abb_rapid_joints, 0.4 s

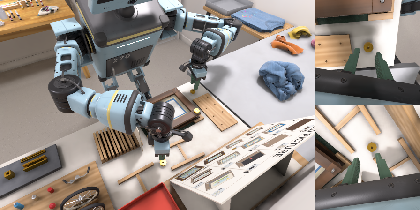R joints 126 20 -95 67 95 -88 -13, 629 -130 73, 0 1 -100, 87 -50 0, 36. L joints 109 54 -77 132 87 -97 -31, 391 216 58, 0 0 -100, -95 31 0, 35. Torso joints 341. Base. Camera 903 -303 706, -57 33 -75, 52 86 -1
T_ROB_R: MoveAbsJ [125.8,19.7,-95.4,67.0,95.4,-87.7,-13.2], vmax, fine, tool0;
T_ROB_R: g_MoveTo 35.5;
T_ROB_L: MoveAbsJ [109.4,54.2,-76.8,131.6,86.8,-97.2,-31.5], vmax, fine, tool0;
T_ROB_L: g_MoveTo 35.5;
Set_torso [340.6];
Set_base [0.0,0.0,0.0];

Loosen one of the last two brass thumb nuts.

T_ROB_R: MoveAbsJ [129.1,27.7,-96.1,90.4,96.9,-87.3,39.2], vmax, fine, tool0;
T_ROB_L: MoveAbsJ [114.3,47.6,-76.5,123.9,90.5,-99.8,-67.6], vmax, fine, tool0;
Set_torso [341.5];
Set_base [0.0,-0.1,0.0];
